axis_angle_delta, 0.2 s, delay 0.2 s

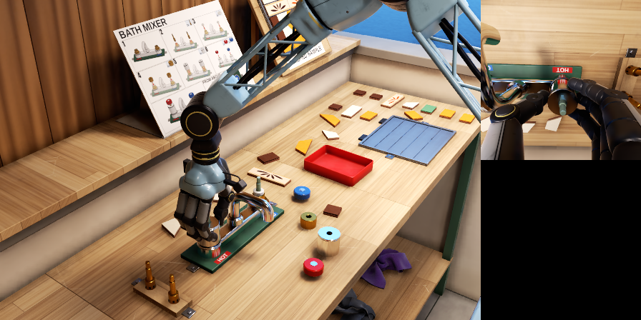R 760 36 88, 0 0 -100, 5 100 0, 46, tips 0 -32 175, 30 21 175, 0 37 178, -30 22 176. Camera 110 794 820, 52 -70 -49, -81 -59 -2

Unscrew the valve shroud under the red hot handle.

position: 0.1 0.2 0.2; rotation: 0.00 -0.01 1.00 45.9; gripper: 3.1; thumb: 0.0 2.1 -0.7; index: 0.0 -0.1 0.0; middle: 0.0 -1.9 -0.4; ring: 0.0 -0.2 0.0
